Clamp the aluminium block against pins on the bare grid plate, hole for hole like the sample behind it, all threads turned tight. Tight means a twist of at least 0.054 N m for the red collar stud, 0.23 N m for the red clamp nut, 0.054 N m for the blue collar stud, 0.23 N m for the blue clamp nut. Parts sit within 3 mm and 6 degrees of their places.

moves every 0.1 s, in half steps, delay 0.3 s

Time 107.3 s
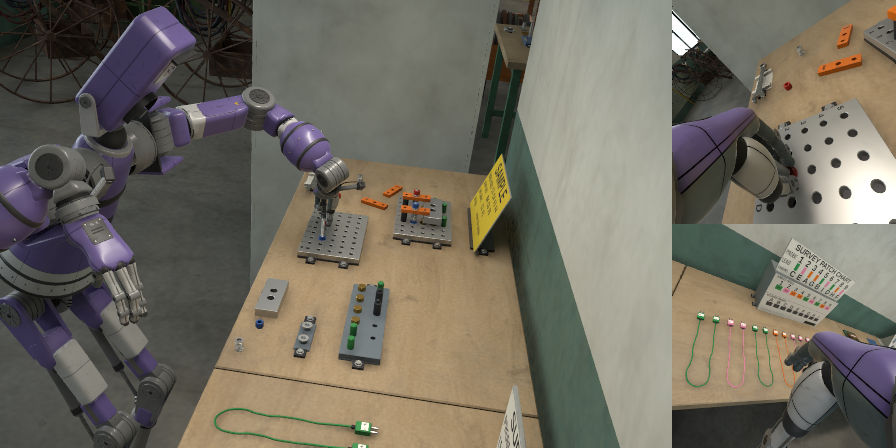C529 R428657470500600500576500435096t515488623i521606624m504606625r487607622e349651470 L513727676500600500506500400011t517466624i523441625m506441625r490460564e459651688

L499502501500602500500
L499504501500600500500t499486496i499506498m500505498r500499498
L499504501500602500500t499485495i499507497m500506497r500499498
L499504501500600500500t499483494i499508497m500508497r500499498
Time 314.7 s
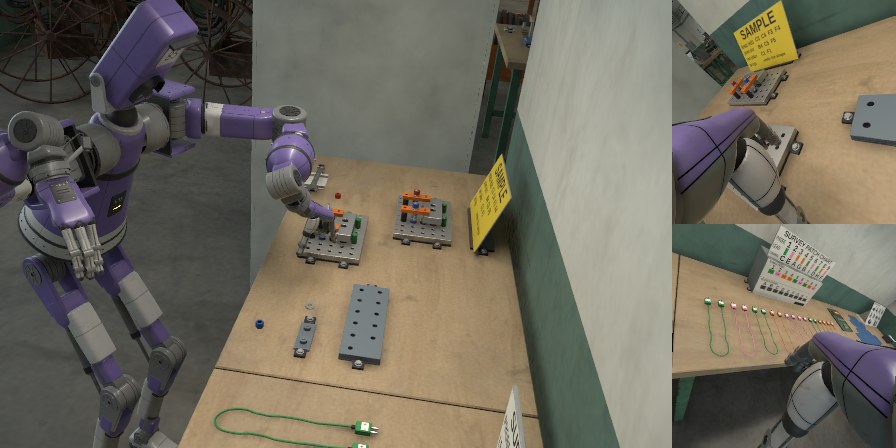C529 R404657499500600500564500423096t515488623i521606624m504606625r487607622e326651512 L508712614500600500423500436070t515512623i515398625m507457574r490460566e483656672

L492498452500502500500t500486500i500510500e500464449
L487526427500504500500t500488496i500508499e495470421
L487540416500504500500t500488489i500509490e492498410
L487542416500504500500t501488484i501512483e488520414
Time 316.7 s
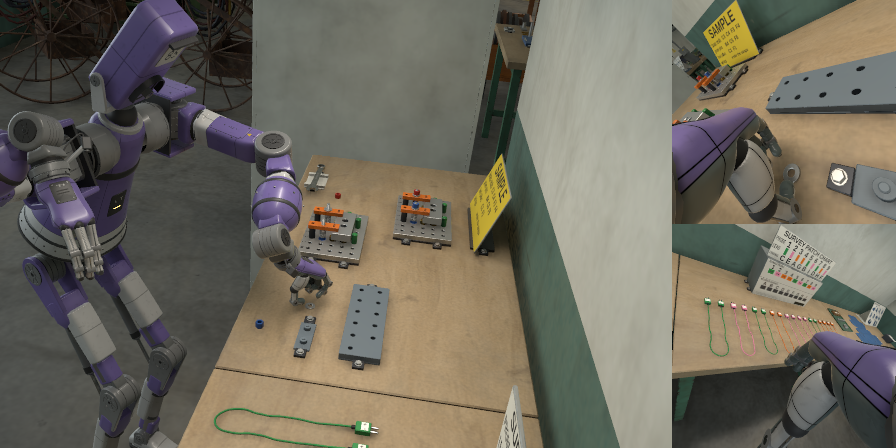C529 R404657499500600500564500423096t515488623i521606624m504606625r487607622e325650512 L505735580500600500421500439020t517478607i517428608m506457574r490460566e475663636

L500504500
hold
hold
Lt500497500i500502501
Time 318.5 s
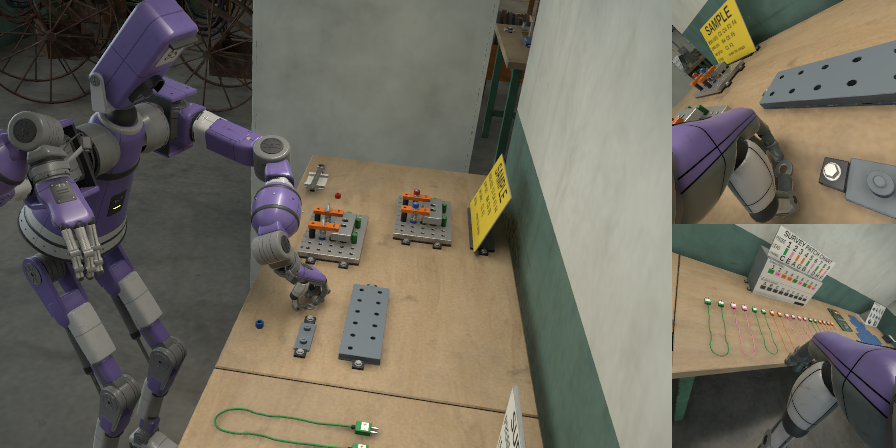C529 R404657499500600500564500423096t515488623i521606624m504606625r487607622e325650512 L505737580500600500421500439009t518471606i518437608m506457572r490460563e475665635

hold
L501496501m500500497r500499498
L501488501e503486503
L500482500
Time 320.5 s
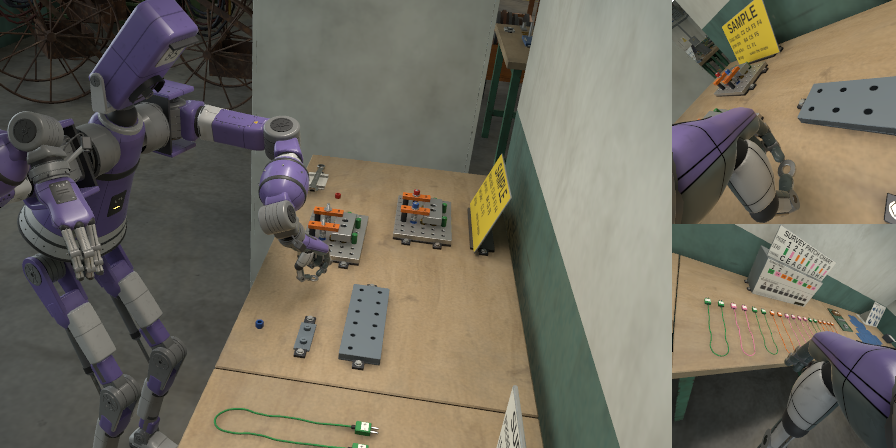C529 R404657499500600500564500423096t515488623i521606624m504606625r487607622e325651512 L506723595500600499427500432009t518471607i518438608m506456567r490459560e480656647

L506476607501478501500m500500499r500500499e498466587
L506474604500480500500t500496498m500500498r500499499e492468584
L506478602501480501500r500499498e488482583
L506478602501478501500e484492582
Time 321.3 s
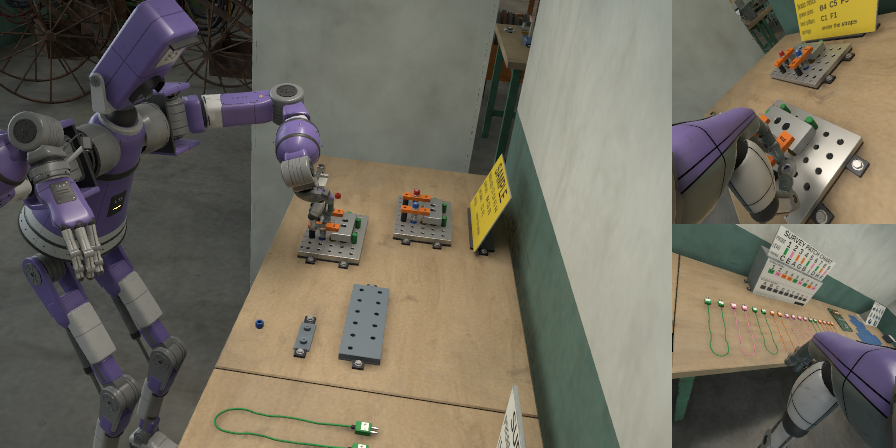C529 R404657499500600500564500423096t515488623i521606624m504606625r487607622e325651512 L509712641500600499453499412009t518471607i518438608m506456565r490458558e480646686

L502518518m500500502r500501502
hold
Lm500500502
L500500500
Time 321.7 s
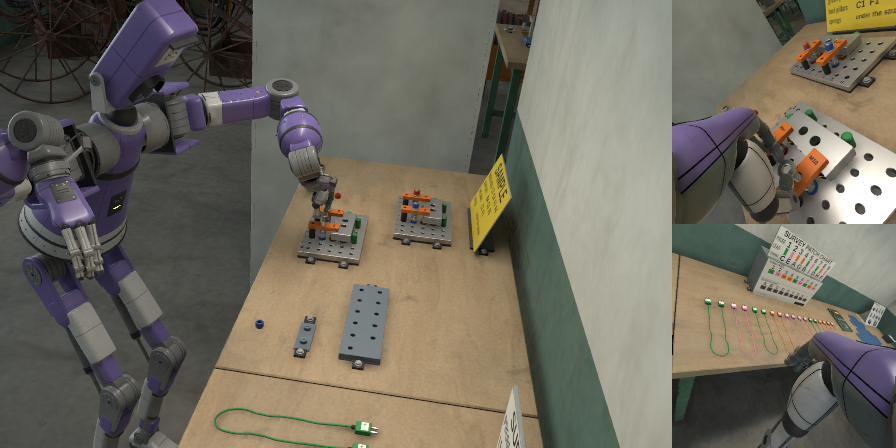C529 R404657499500600500564500423096t515488623i521606624m504606625r487607622e325651512 L509713655500600500461500408009t518471607i518438608m506456565r490458558e476647699

L500502500
L499508499
L497514497
L497518497
L499520499
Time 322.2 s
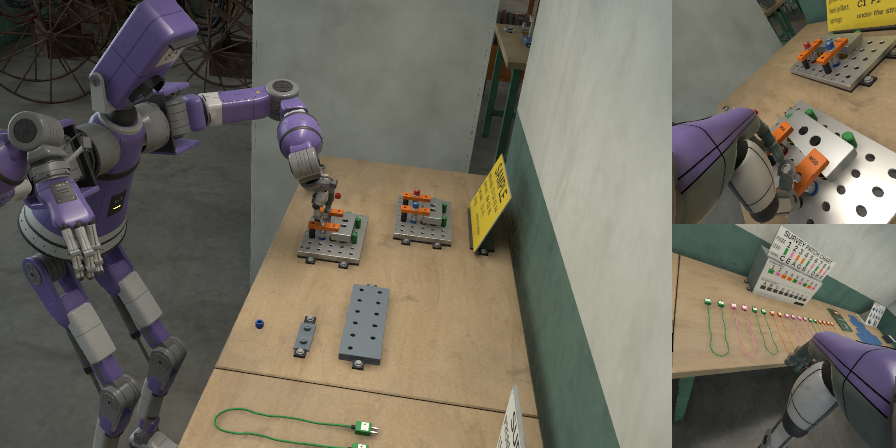C529 R404657499500600500564500423096t515488623i521606624m504606625r487607622e325650512 L510714655500600500461500408009t518471607i518437608m506456568r490459560e476648699

L500520500
L501516499
L500510500
L500504500
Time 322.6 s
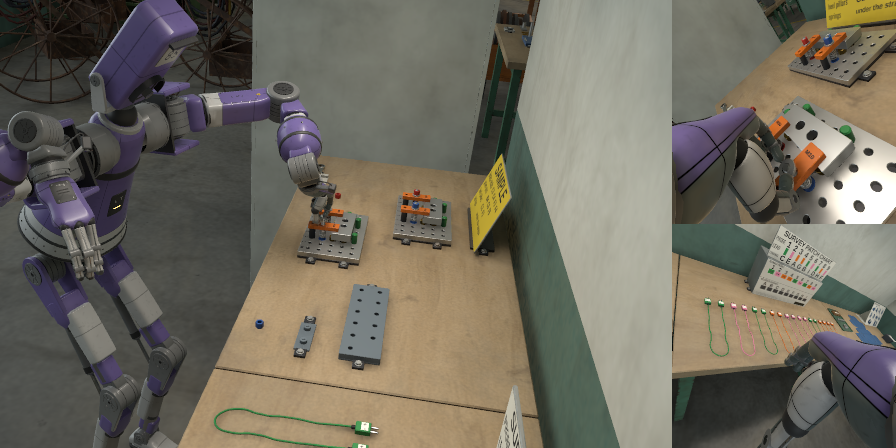C529 R404657499500600500564500423096t515488623i521606624m504606625r487607622e325650512 L509717655500600500461500408009t518471607i518437608m506456568r490459560e476649699

hold
hold
Lt500499499i501502499
Lt501500500i500501500
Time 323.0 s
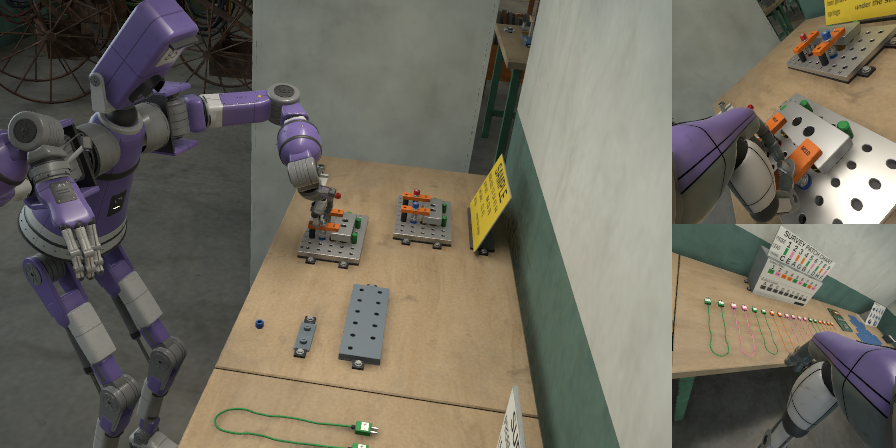C529 R404657499500600500564500423096t515488623i521606624m504606625r487607622e325650512 L509720654500600500461500408009t518471607i518437608m506456568r490459560e476650698

Lt500501500i500499500
Lt500502500i500498500
Lt499503500i499496500
Lt499508500i499491500m500501503r500501503
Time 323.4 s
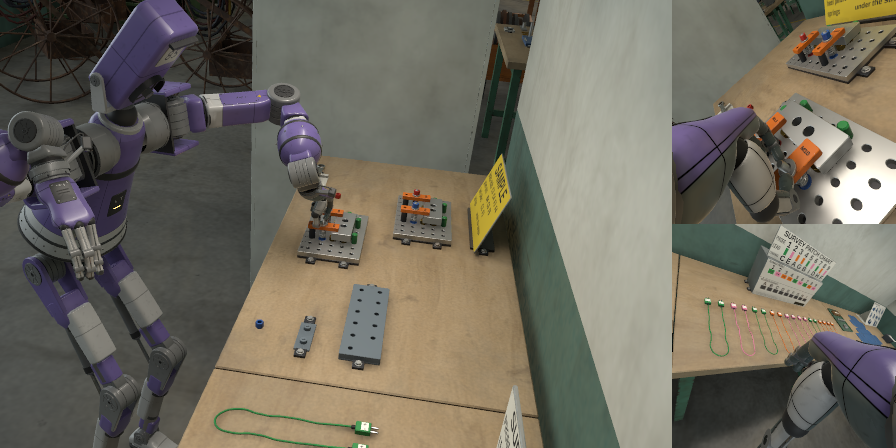C529 R404657499500600500564500423096t515488623i521606624m504606625r487607622e325650512 L509720654500600500461500408009t518471607i518437608m506456568r490459560e477650698

Lt497510500i498488499m500501505r500501505
Lt498508500r500501505
Lm500500503
Lt500502500m500500502r500500502
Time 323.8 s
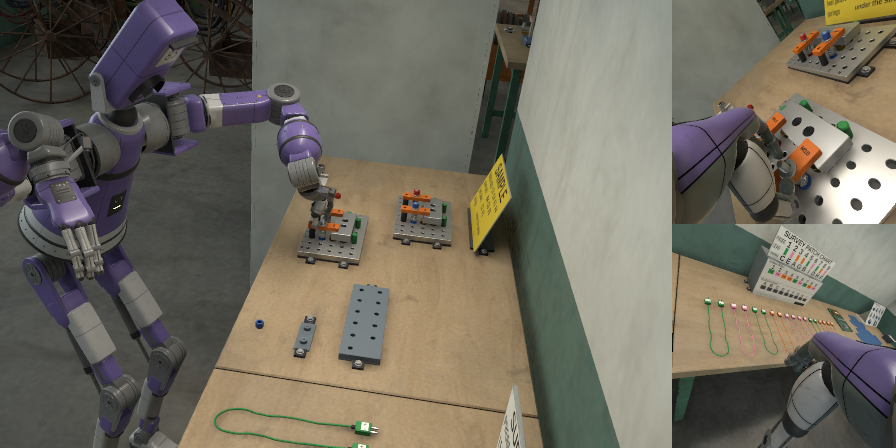C529 R404657499500600500564500423096t515488623i521606624m504606625r487607622e325650512 L509720654500600500461500408018t517477607i517430608m506456570r490459561e477650698

hold
hold
L500490500
L500474500
L500464500
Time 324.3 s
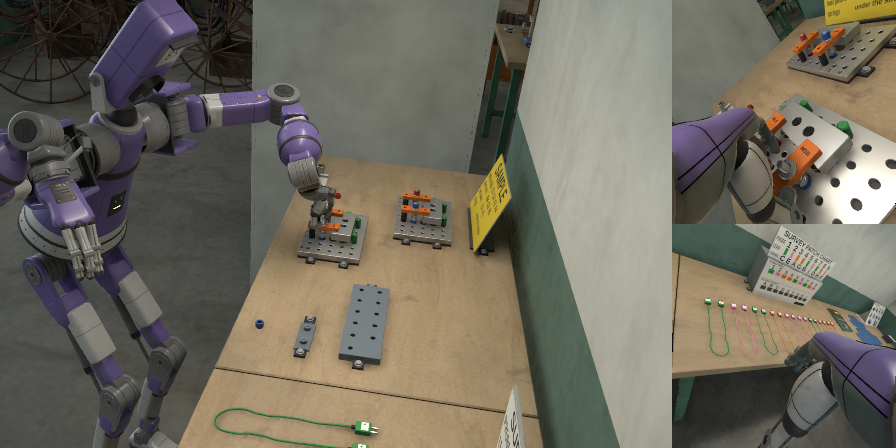C529 R404657499500600500564500423096t515488623i521606624m504606625r487607622e325650512 L509720654500600500461500408028t516483607i516423607m506457574r490460566e476650698

L500462500e497480503
L500470500e497484503
Le499492501
L500496500
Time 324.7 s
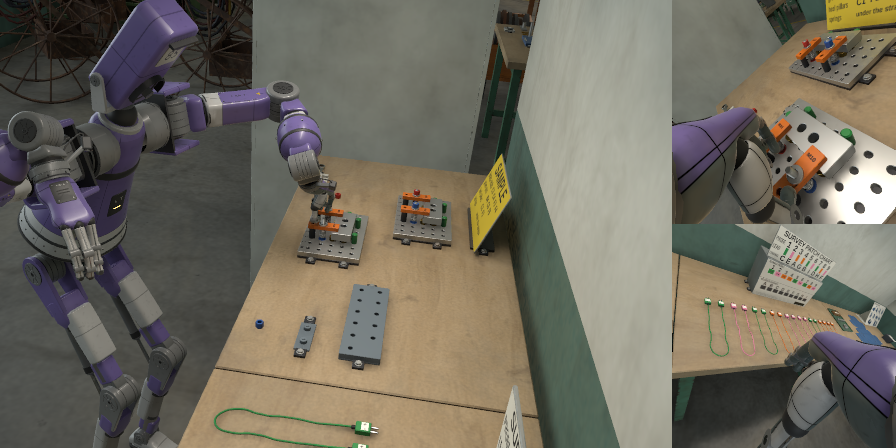C529 R404657499500600500564500423096t515488623i521606624m504606625r487607622e325650512 L509714654500600500461500408028t516483607i516423607m506457574r490460566e476648699

hold
L500500500
Lt501500501i500499502m500500501
Lt502504508i500493511m499499512
Lt502513515i502482516m498485535
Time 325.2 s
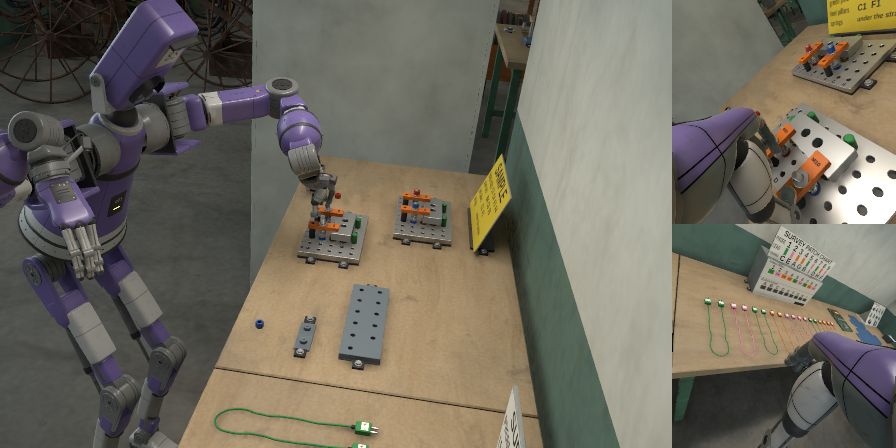C529 R404657499500600500564500423096t515488623i521606624m504606625r487607622e326651512 L509711654500600500461500408028t516483607i516423607m506457574r490460566e476646700

Lt498523515i505476513m499463546
Lt499523507i507482505m501443535
Lt499515501i506492501m502454516
Lt499507499i503497500m501472502
hold
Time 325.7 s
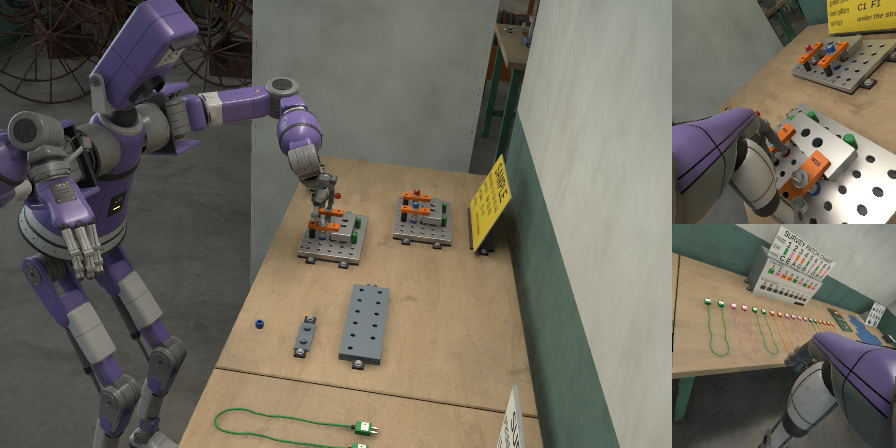C529 R404657499500600500564500423096t515488623i521606624m504606625r487607622e326651512 L509711654500600500461500408059t517497623i518403624m505443610r490460566e476646700

Lm500496499
L498490493t500495502i500507501m500506500
L495474482500502500500t500489502i500512501m500512500
L485474457500506500500t500485501m500512500e511472467
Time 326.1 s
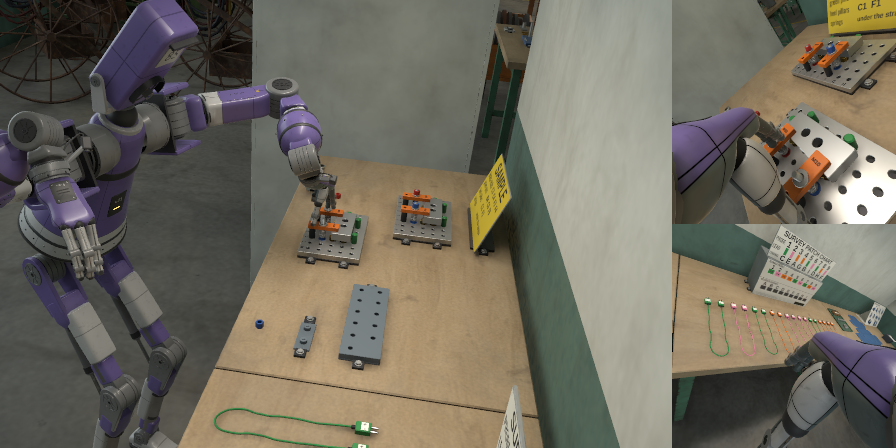C529 R404657499500600500564500423096t515488623i521606624m504606625r487607622e326651512 L509711654500600500461500408096t515512623i523395625m506395626r490460566e476646700

L472496427501512501500m500512500e519472439
L466510403501514501500i501506499m500512500e525478418
L466516400499514501500i501509499m500512500e522482409
L464514399500516500500t500498498i500510500m500512500e516486404
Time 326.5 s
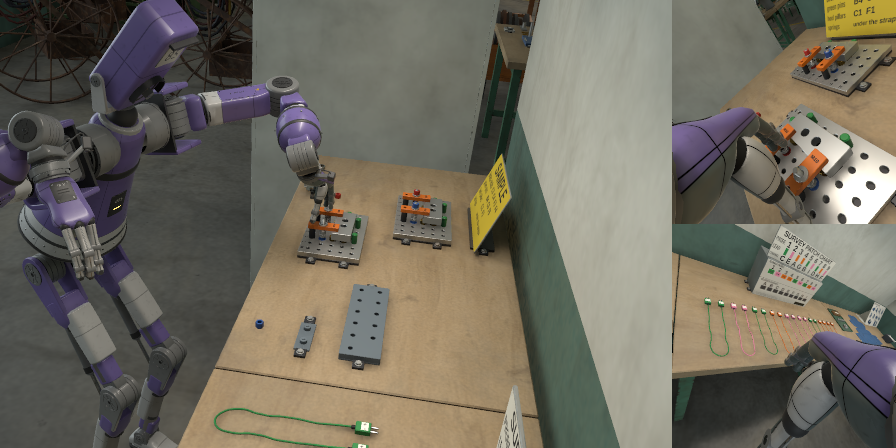C529 R404657499500600500564500423096t515488623i521606624m504606625r487607622e326651512 L507707650500600500459500409082t515503625i523408627m506405625r490460566e477643696

L463514400500516500500t500492500i500511500m500512500e510500407
L463516400499514501500t500489500i500512500m500512500e504506408
L463514400497514500500t500489500i500511500m500505500e496494403
L463514400499516499500t500490500i500506500m500504500e489492402
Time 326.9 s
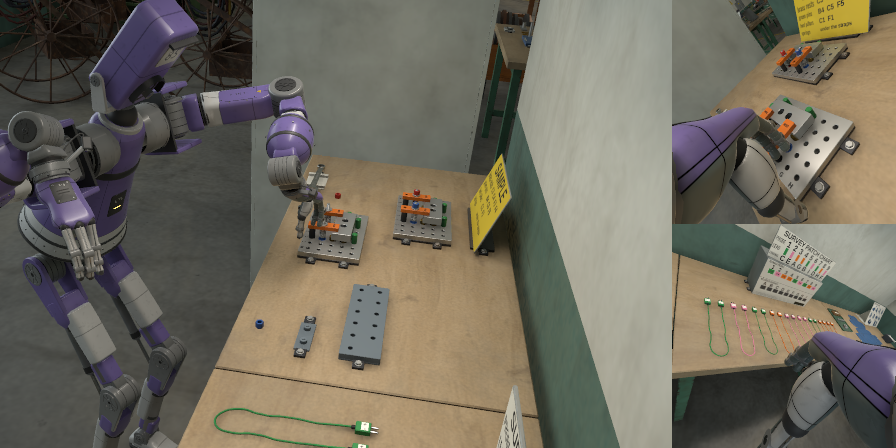C529 R404657499500600500564500423096t515488623i521606624m504606625r487607622e326651512 L499710625500600501448501415060t515494624i524418626m506422625r490460566e482640671

L464516402500516500500t500490500i500503500e483500402
L464514399499516501500t500498499i500503499m500503499r500500499
L466512400499514501500t500499500i500501500m501500500r500499500
L463514400500516500500t500499500r500500501
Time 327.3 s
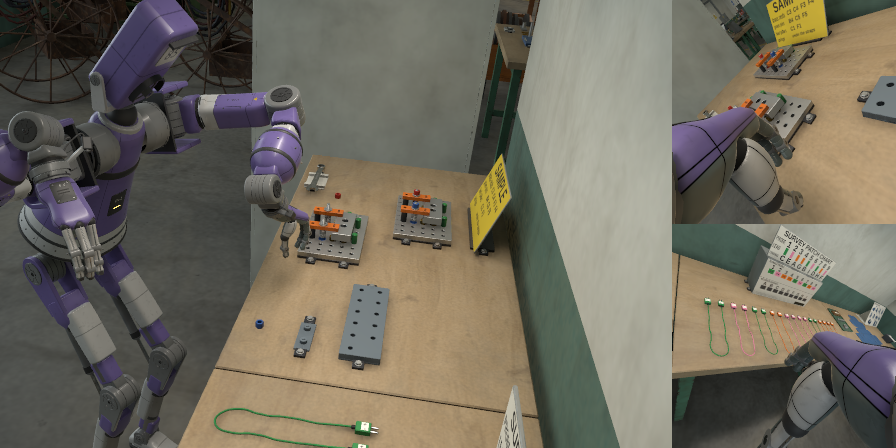C529 R404657499500600500564500423096t515488623i521606624m504606625r487607622e325650512 L492713606500600500440500420038t515483625i524430626m506430626r490460566e480639655

L464514402499516499500t500494500i500502500m500502500r500500499
L464514402499516499500t500498500i499500500m499500500r500501500
L463516400499516499500t500498500i500499500e456548426
L471522418499512499500i500499500m500499500r500500501e461562441
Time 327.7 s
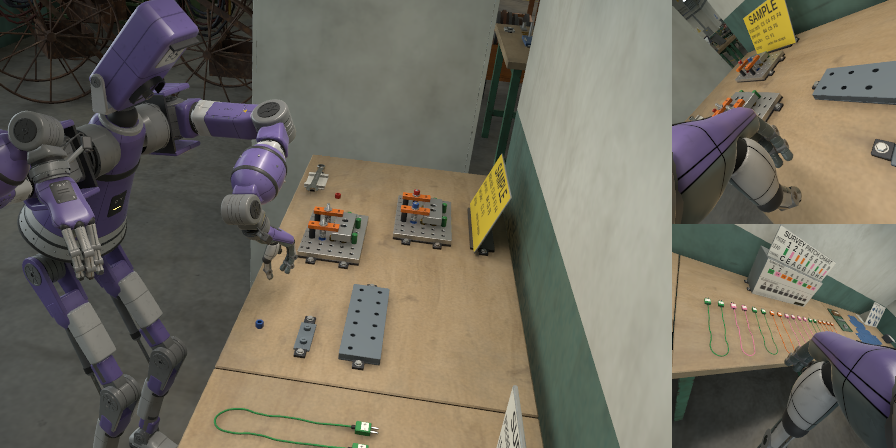C529 R404657499500600500564500423096t515488623i521606624m504606625r487607622e326651512 L482717581499600501429500429032t515478624i524431626m507431625r490460566e472644629

L483534450497508500500e475560467
L491532474e486544485
L498518493
L500504500
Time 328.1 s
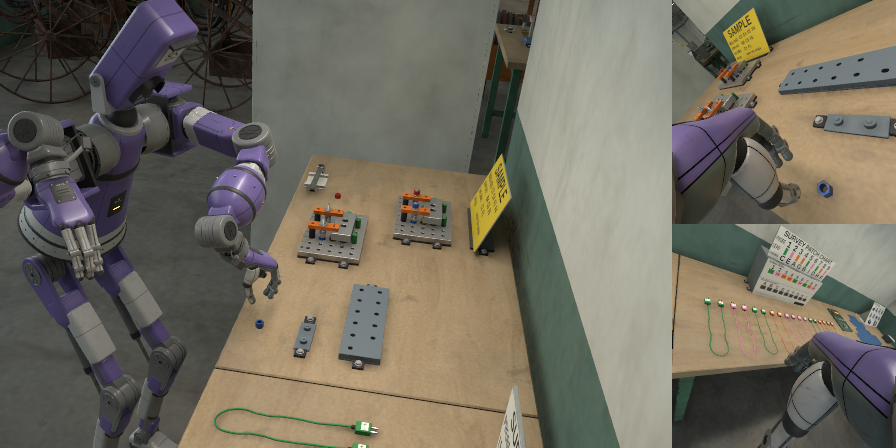C529 R404657499500600500564500423096t515488623i521606624m504606625r487607622e326651512 L476720563500600501423500436029t515475624i524431625m506432625r490460566e465652618

L500500500500500500500
hold
hold
L507510495e497514497
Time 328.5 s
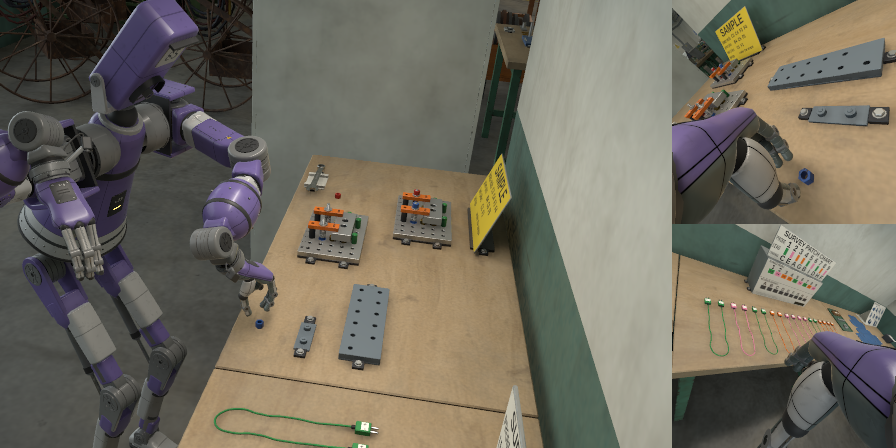C529 R404657499500600500564500423096t515488623i521606624m504606625r487607622e326651512 L475724560500600500422500437029t515475624i524431625m506432625r490460566e463658616

L512522489e491530495
L509530490500502500500e490538494
L507530493e491538498
L504524496e493532499
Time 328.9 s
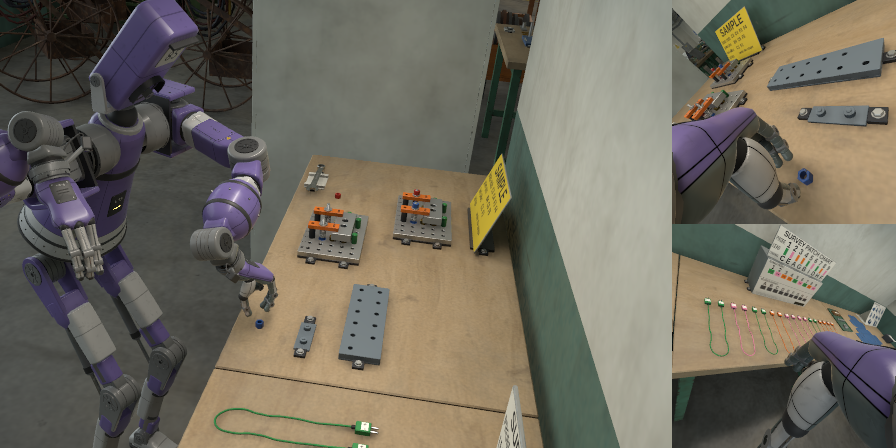C529 R404657499500600500564500423096t515488623i521606624m504606625r487607622e325651512 L476726559499600500422500437029t515475624i524431625m506432625r490460566e462661615

L501516499e496522499
L500508500
hold
hold
